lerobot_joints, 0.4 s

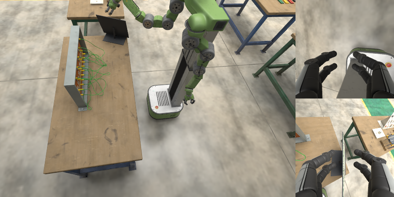R joints 17 13 56 66 120 123 -144, 622 -442 1224, 45 -45 -77, -32 -89 33, 47, tips 18 -31 147, 18 32 147, -18 32 147, -18 -32 147. L joints -17 -59 45 19 2 -25 -153, -147 274 613, -27 11 -96, 96 1 -27, 40, tips 18 28 147, 18 -28 147, -18 -28 147, -18 28 147. Torso joints 831. Base. Camera 543 1007 2112, -14 -48 -87, -99 14 8
{"right_j1.pos": 17.1, "right_j2.pos": 13.1, "right_j3.pos": 56.2, "right_j4.pos": 66.0, "right_j5.pos": 120.1, "right_j6.pos": 122.8, "right_j7.pos": -144.4, "right_grip.pos": 37, "right_thumb_x.pos": 18.4, "right_thumb_y.pos": -31.3, "right_thumb_z.pos": 146.7, "right_index_x.pos": 18.4, "right_index_y.pos": 31.6, "right_index_z.pos": 147.1, "right_middle_x.pos": -18.4, "right_middle_y.pos": 31.7, "right_middle_z.pos": 146.7, "right_ring_x.pos": -18.4, "right_ring_y.pos": -32.0, "right_ring_z.pos": 146.8, "left_j1.pos": -16.9, "left_j2.pos": -59.5, "left_j3.pos": 45.0, "left_j4.pos": 18.6, "left_j5.pos": 1.5, "left_j6.pos": -24.6, "left_j7.pos": -152.8, "left_grip.pos": 32, "left_thumb_x.pos": 18.4, "left_thumb_y.pos": 27.8, "left_thumb_z.pos": 146.6, "left_index_x.pos": 18.4, "left_index_y.pos": -28.0, "left_index_z.pos": 146.6, "left_middle_x.pos": -18.4, "left_middle_y.pos": -28.0, "left_middle_z.pos": 146.6, "left_ring_x.pos": -18.4, "left_ring_y.pos": 27.9, "left_ring_z.pos": 146.6, "t1.pos": 831.2, "forward.pos": 0.0, "left.pos": 0.0, "turn_left.pos": 0.0}

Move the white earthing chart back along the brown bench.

{"right_j1.pos": 18.4, "right_j2.pos": 8.2, "right_j3.pos": 49.7, "right_j4.pos": 70.6, "right_j5.pos": 126.7, "right_j6.pos": 112.4, "right_j7.pos": -137.5, "right_grip.pos": 13, "right_thumb_x.pos": 18.4, "right_thumb_y.pos": -17.6, "right_thumb_z.pos": 145.7, "right_index_x.pos": 18.4, "right_index_y.pos": 15.3, "right_index_z.pos": 145.2, "right_middle_x.pos": -18.4, "right_middle_y.pos": 17.0, "right_middle_z.pos": 145.3, "right_ring_x.pos": -18.4, "right_ring_y.pos": -17.3, "right_ring_z.pos": 145.3, "left_j1.pos": -16.9, "left_j2.pos": -59.5, "left_j3.pos": 45.0, "left_j4.pos": 18.6, "left_j5.pos": 1.5, "left_j6.pos": -24.6, "left_j7.pos": -152.8, "left_grip.pos": 32, "left_thumb_x.pos": 18.4, "left_thumb_y.pos": 28.0, "left_thumb_z.pos": 146.6, "left_index_x.pos": 18.4, "left_index_y.pos": -28.4, "left_index_z.pos": 146.2, "left_middle_x.pos": -18.4, "left_middle_y.pos": -28.4, "left_middle_z.pos": 146.2, "left_ring_x.pos": -18.4, "left_ring_y.pos": 28.3, "left_ring_z.pos": 146.2, "t1.pos": 831.3, "forward.pos": 0.0, "left.pos": 0.2, "turn_left.pos": 0.0}
